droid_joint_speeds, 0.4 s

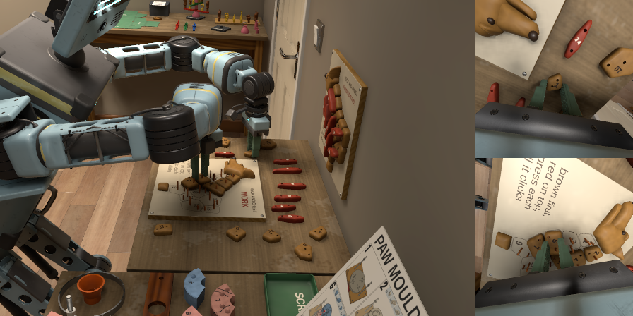R joints 134 14 -101 103 101 -79 140, 441 -2 41, 1 1 -100, 80 60 1, 18. L joints 126 30 -98 80 95 -85 65, 597 180 20, 0 0 -100, -28 96 0, 28. Torso joints 354. Camera 465 -1131 695, 6 88 -47, 100 -4 6

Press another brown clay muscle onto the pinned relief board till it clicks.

[0.01, 0.00, 0.02, 0.00, 0.01, -0.02, 0.00, 0.84, 0.00, 0.00, 0.00, 0.01, 0.00, 0.00, 0.00, 1.00, -0.002]
